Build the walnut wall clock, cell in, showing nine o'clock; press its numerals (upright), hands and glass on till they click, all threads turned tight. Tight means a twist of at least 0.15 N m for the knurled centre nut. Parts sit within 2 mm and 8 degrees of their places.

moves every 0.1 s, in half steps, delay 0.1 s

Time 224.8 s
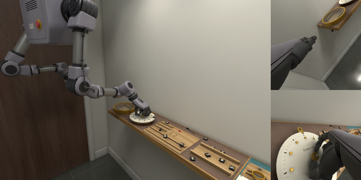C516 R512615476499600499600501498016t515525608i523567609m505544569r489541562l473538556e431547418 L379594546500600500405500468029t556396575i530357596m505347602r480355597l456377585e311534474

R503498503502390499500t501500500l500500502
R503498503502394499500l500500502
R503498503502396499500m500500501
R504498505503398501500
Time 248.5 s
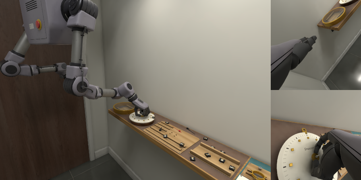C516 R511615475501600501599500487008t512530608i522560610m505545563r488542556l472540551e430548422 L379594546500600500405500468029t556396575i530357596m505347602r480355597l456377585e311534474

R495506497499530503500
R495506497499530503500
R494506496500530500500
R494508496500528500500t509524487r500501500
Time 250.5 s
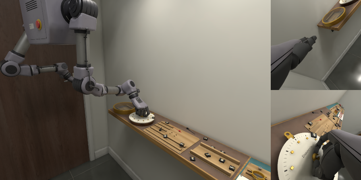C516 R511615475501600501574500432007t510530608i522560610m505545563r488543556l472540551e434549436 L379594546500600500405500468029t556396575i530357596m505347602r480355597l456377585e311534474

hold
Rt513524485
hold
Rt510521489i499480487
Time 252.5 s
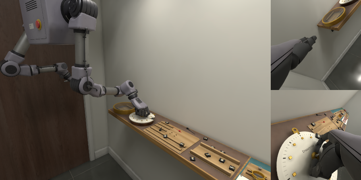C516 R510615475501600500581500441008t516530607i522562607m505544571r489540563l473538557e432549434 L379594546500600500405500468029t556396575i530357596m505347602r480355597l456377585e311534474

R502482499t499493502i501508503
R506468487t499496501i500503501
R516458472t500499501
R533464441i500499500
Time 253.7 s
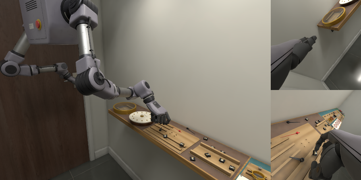C516 R534606432501600500579499439017t515525609i523568610m505544575r489540566l473538559e456537394 L379594546500600500405500468029t556396575i530357596m505347602r480355597l456377585e311533474

R563498389
R563498389499502498500
R561500390499502498500
R561502390499502498500
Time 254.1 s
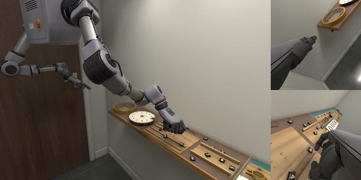C516 R549606406502600500578498437017t515525609i523568610m505544575r489540566l473538559e473517377 L379594546500600500405500468029t556396575i530357596m505347602r480355597l456377585e311533474

R559506392499502498500
R554522407
R540540428497502499500
R520550460
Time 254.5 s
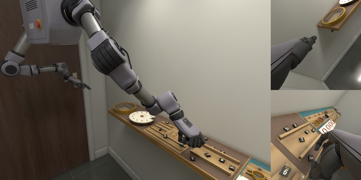C516 R560609388503600500577498436017t515525609i523568610m505544575r489540566l473538559e478513376 L379594546500600500405500468029t556396575i530357596m505347602r480355597l456377585e311533474

R507548483
R499532498
hold
hold
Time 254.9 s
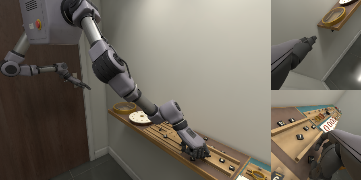C516 R562617384503600499577497436017t515525609i523568610m505544575r489540566l473538559e476522383 L379594546500600500405500468029t556396575i530357596m505347602r480355597l456377585e311534474

R500500500
hold
R500502500
R500504500497502499500
R500508500
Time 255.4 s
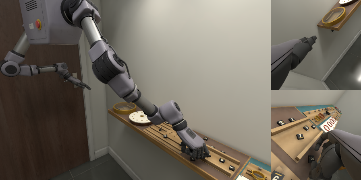C516 R562617384503600499577497436017t515525609i523568610m505544575r489540566l473538559e476522383 L379594546500600500405500468029t556396575i530357596m505347602r480355597l456377585e311534474

R498510501
R498512501
R500512500
R501512502
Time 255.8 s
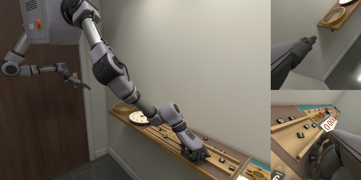C516 R562620384504600498576496435017t515525609i523568610m505544575r489540566l473538559e476525386 L379594546500600500405500468029t556396575i530357596m505347602r480355597l456377585e311534474

R500512500
R500510500
R500506500
hold
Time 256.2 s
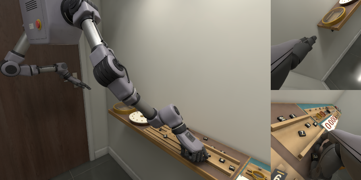C516 R562622384504600498576496435017t515525609i523568610m505544575r489540566l473538559e475526388 L379594546500600500405500468029t556396575i530357596m505347602r480355597l456377585e311534474

hold
Rt500501500i500497500
Rt500504500i499495500
Ri499495500
Rt500503500i499495500
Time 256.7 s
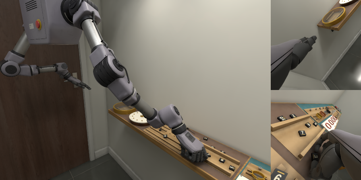C516 R562622384504600498576496435013t515527609i523565610m505544575r489540566l473538559e475526388 L379594546500600500405500468029t556396575i530357596m505347602r480355597l456377585e311534474

Rt500502500i499495500
Rt500502500i499495500
Rt500499499i500499499
Rt501502498i500497498m500500498r500500499l500500499
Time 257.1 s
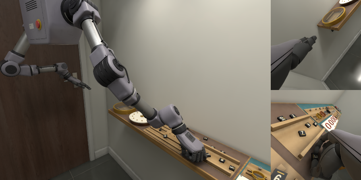C516 R562622384504600498576496435009t515528609i522560610m505544575r489540566l473538559e475526388 L379594546500600500405500468029t556396575i530357596m505347602r480355597l456377585e311534474

Rt501505497i500495496m500500497r500500497l500500497
R500502500t501507498i500494497m500500497
Rt501508498i500493497m500500497r500500497
Rm500500497r500500497l500500498
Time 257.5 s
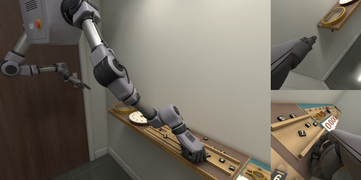C516 R562622384504600498576496435008t516529608i522560609m505544571r489540563l473538557e475526388 L379594546500600500405500468029t556396575i530357596m505347602r480355597l456377585e311533474

Rm500500497l500500498
Rm500500497r500500497l500500498
Rm500500497l500501498
R500498500m500500497r500501497l500501498
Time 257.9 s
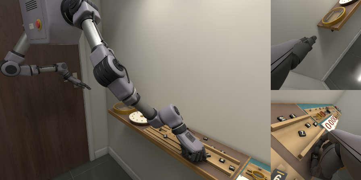C516 R562622384504600498576496435008t516529608i522559609m505544568r489540560l473538554e475526388 L379594546500600500405500468029t556396575i530357596m505347602r480355597l456377585e311534474

R500488500
R497478505m500500497r500501498l500501498
R487466523t500508497i499492497r500501498
R474464549t501508497m500501498r500501499
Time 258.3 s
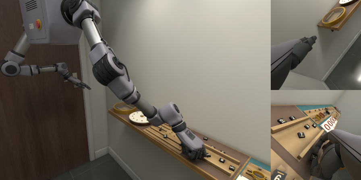C516 R561617386504600498576495435007t515530608i522559609m505544564r488542557l472539552e475523384 L379594546500600500405500468029t556396575i530357596m505347602r480355597l456377585e311534474

R455474582r500501499l500501499
R444486605
R434494619
R435498622
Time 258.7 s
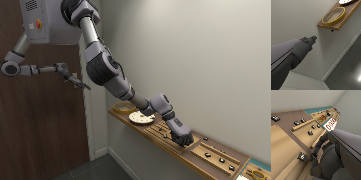C516 R550613405504600498576495435007t515530609i522558610m505545563r488543556l472540551e469525383 L379594546500600500405500468029t556396575i530357596m505347602r480355597l456377585e311534474

R438498619501500502500
R442498612501490502500
R452498591501460502500
R462500569501432502500
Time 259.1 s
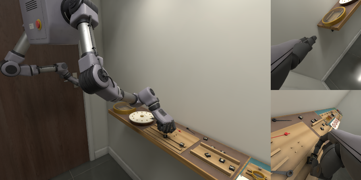C516 R538613426504600498580496440007t515530609i522558610m505545563r488543556l472540551e460534391 L379594546500600500405500468029t556396575i530357596m505347602r480355597l456377585e311534474

R471500547500418500500
R476500542501414502500
R479500538501412502500
R480498536503414501500
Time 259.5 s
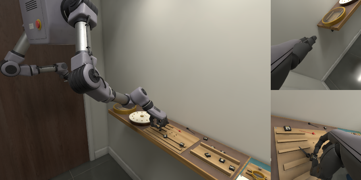C516 R532613437503600499600497493007t515530609i522558610m505545563r488543556l472540551e453533387 L379594546500600500405500468029t556396575i530357596m505347602r480355597l456377585e311534474

R481498533503416501500
R481500533503416501500
R483500533503418501500
R483498533501418502500
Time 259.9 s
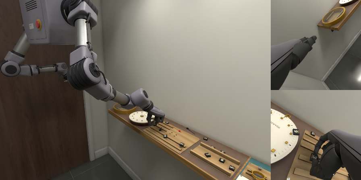C516 R528613445502600501582497557007t515530609i522558610m505545563r488543556l472540551e456527380 L379594546500600500405500468029t556396575i530357596m505347602r480355597l456377585e311534474

R485498532500420500500
R483498533500420500500
R481498533501422502500
R481498538501420504500
